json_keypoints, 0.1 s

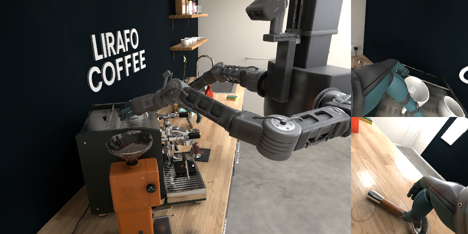R 173 -773 73, 1 1 -100, -98 22 -1, 44, tips 15 18 124, 21 76 125, 4 76 125, -12 77 122. L 678 -140 457, 15 -81 -56, -98 -19 0, 96, tips 15 12 123, 21 -106 124, 4 -106 125, -13 -107 122. Base. Camera 814 801 800, -28 -88 -38, -95 32 -4
{"right": {"points": [171.6, -774.1, 192.5, 203.8, -780.1, 72.7, 141.7, -766.2, 72.3], "thumb": [14.9, 17.6, 124.3], "index": [21.0, 76.2, 125.4], "middle": [4.0, 76.3, 125.2], "ring": [-12.4, 77.3, 121.8]}, "left": {"points": [659.0, -42.2, 524.8, 620.6, -150.3, 457.0, 734.5, -128.8, 457.3], "thumb": [15.1, 12.0, 123.1], "index": [21.1, -105.7, 124.2], "middle": [4.0, -106.2, 125.3], "ring": [-12.5, -106.9, 121.5]}, "base": [0.0, 0.0, 0.000]}

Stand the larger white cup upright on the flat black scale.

{"right": {"points": [171.5, -774.1, 192.5, 203.7, -780.0, 72.7, 141.7, -766.1, 72.3], "thumb": [15.1, 17.5, 124.3], "index": [20.9, 75.9, 125.5], "middle": [4.1, 76.4, 125.2], "ring": [-12.4, 77.1, 121.8]}, "left": {"points": [662.9, -58.4, 513.2, 624.7, -166.6, 445.4, 738.6, -144.8, 445.8]}, "base": [-0.1, 0.0, 0.000]}
